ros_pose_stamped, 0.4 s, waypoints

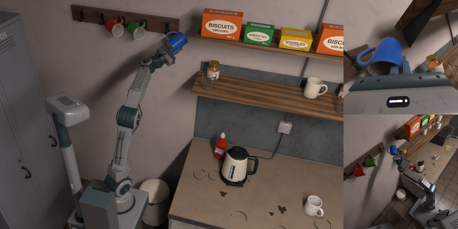R 684 -143 787, 80 -57 20, -49 -80 -35, 8. Camera -873 -503 1577, 76 19 -62, 27 -96 3
pose: {position: {x: 0.6839, y: -0.1434, z: 0.7868}, orientation: {x: 0.556, y: -0.297, z: 0.770, w: 0.100}}
gripper: {position: 0.0080}

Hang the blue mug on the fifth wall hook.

pose: {position: {x: 0.6897, y: -0.1441, z: 0.8034}, orientation: {x: 0.551, y: -0.288, z: 0.776, w: 0.106}}
gripper: {position: 0.0000}
